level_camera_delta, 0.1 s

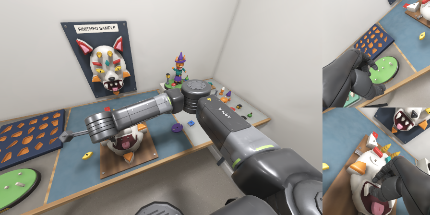R -205 448 289, 0 100 0, -32 0 95, 2, tips 15 33 125, 16 58 126, 6 43 74, -10 40 66, -21 39 60. L -482 324 16, 0 100 0, 35 0 -94, 24, tips 15 -20 124, 15 -74 125, 6 -44 74, -10 -40 66, -21 -39 59. Base. Camera 548, 1 68 74, 100 -2 0

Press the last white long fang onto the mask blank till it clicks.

R500502499500500500498t500505500i501494500m500500499r500500500l500500499 L499500500500500500500t500500500i500500500m500500501r500500499l501500500 B500500500
